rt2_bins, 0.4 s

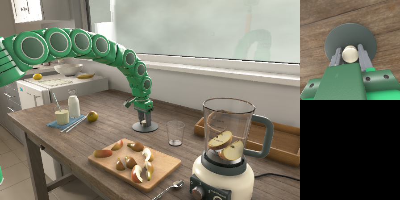R 659 546 24, 9 8 -99, 67 -74 0, 39. Camera 648 -488 460, 3 96 -29, 100 -4 -2

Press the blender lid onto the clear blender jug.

0 128 128 136 128 128 128 201
